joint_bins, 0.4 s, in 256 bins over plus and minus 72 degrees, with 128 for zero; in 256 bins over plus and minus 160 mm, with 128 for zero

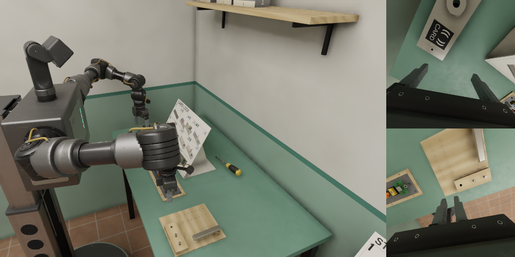R joints 107 28 -116 121 -67 4 -2, 445 -198 143, 0 1 -100, 5 -100 -1, 18. L joints 110 79 -127 107 -72 -1 -29, 379 548 87, 1 -1 -100, 56 -83 1, 104. Torso joints 742. Base. Camera 358 -974 874, 20 85 -48, 97 -23 1

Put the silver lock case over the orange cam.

128 128 128 129 128 128 129 41 118 107 127 76 136 150 76 241 128 128 128 128
